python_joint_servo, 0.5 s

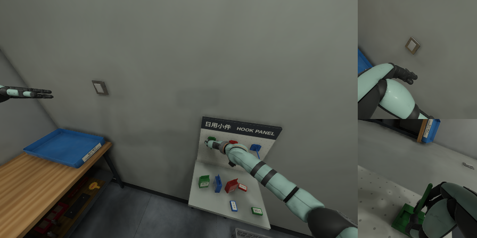R joints 49 27 -51 73 58 -19 -66, 628 -28 239, 89 7 -44, -7 100 3, 0, tips 16 31 91, 16 47 92, 5 38 54. L joints -49 69 89 122 128 -73 115, 279 466 624, 67 -70 -26, -63 -72 30, 81, tips 13 10 103, 18 -89 104, 3 -89 105. Torso joints 400. Base. Camera 83 25 750, 80 21 -57, 26 -97 0
right.servo_j([0.847, 0.478, -0.896, 1.273, 1.010, -0.340, -1.155])
right.gripper.move(0.000)
right.move_thumb(0.016, 0.031, 0.091)
right.move_index(0.016, 0.047, 0.092)
right.move_middle(0.005, 0.038, 0.054)
left.servo_j([-0.857, 1.208, 1.546, 2.130, 2.231, -1.268, 2.000])
left.gripper.move(0.081)
left.move_thumb(0.013, 0.010, 0.103)
left.move_index(0.018, -0.089, 0.104)
left.move_middle(0.003, -0.089, 0.105)
torso.move(0.400)
base.move(0.000, 0.000, 0.000)

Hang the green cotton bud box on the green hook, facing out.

right.servo_j([0.848, 0.479, -0.896, 1.273, 1.011, -0.341, -1.154])
right.gripper.move(0.006)
right.move_thumb(0.016, 0.026, 0.091)
right.move_index(0.016, 0.052, 0.092)
right.move_middle(0.005, 0.037, 0.059)
